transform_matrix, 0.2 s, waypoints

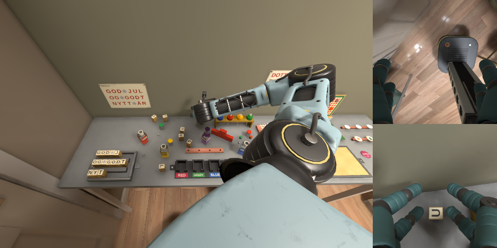R 411 -479 74, 43 -56 -71, -79 -61 0, 32, tips 19 -24 131, 19 24 131, -19 24 131, -19 -24 131. L 282 258 297, 0 0 -100, 0 -100 0, 112, tips 19 66 131, 19 -66 131, -19 -66 131, -19 66 131. Base. Head -46 50. Camera 106 -55 598, 45 -46 -77, -71 -70 0
right matrix: 0.433 -0.790 0.434 0.411 -0.561 -0.613 -0.556 -0.479 0.706 -0.003 -0.709 0.074; gripper: 0.032; thumb: 0.019 -0.024 0.131; index: 0.019 0.024 0.131; middle: -0.019 0.024 0.131; ring: -0.019 -0.024 0.131
left matrix: 1.000 0.000 -0.002 0.282 0.000 -1.000 0.000 0.258 -0.002 0.000 -1.000 0.297; gripper: 0.112; thumb: 0.019 0.066 0.131; index: 0.019 -0.066 0.131; middle: -0.019 -0.066 0.131; ring: -0.019 0.066 0.131
base: 0.000 0.000 0.000
head: -0.794 0.873

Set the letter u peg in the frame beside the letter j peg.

right matrix: 0.433 -0.790 0.433 0.411 -0.562 -0.613 -0.556 -0.480 0.705 -0.003 -0.709 0.055; gripper: 0.031
left matrix: 1.000 0.001 -0.003 0.282 0.001 -1.000 -0.002 0.258 -0.003 0.002 -1.000 0.297
